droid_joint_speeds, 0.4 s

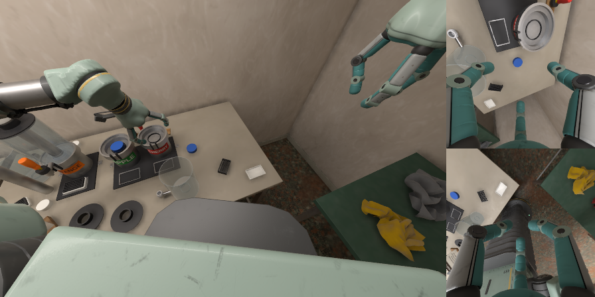R joints 126 50 -87 108 -112 142 -25, 385 -254 1351, 0 0 -100, -82 -58 0, 32, tips 0 -24 147, 20 12 146, -21 12 146. L joints 104 67 -102 129 -132 92 84, 459 314 1128, 37 1 -93, 63 74 26, 100, tips 0 58 147, 50 -29 147, -50 -29 147. Torso joints 500. Base. Camera 101 5 1525, 58 6 -81, 10 -100 0

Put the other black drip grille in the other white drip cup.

[0.00, 0.00, 0.00, -0.01, 0.00, 0.00, 0.00, 0.78, 0.000, 0.000, 0.000, 0.000, 0.000, 0.000, 0.000, 0.000, 0.000, 0.00, 0.00, 0.00, -0.01, 0.00, 0.00, 0.00, 0.29, 0.000, 0.000, 0.000, 0.000, 0.000, 0.000, 0.000, 0.000, 0.000, 0.000, 0.002, -0.011, -0.120]
